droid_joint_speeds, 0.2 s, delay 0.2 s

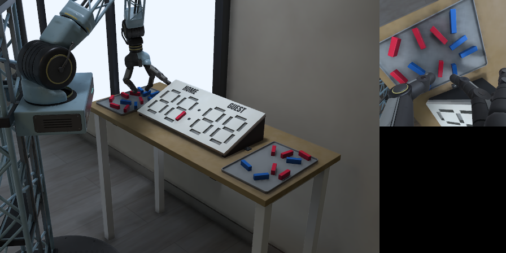R joints -42 47 31 106 134 -38 -89, 353 590 77, 9 1 -100, 98 19 9, 33, tips 0 -29 176, 30 124 157, 0 27 178, -30 125 157. Torso joints 523. Base. Camera 331 -1405 822, 11 90 -43, 99 -12 1

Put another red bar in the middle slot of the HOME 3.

[-0.02, 0.03, -0.01, -0.01, -0.03, 0.02, 0.03, 0.78, 0.000, 0.000, 0.000, 0.000, 0.000, 0.000, 0.000, 0.000, 0.000, 0.000, 0.000, 0.000, -0.002, 0.000, 0.000, 0.00]
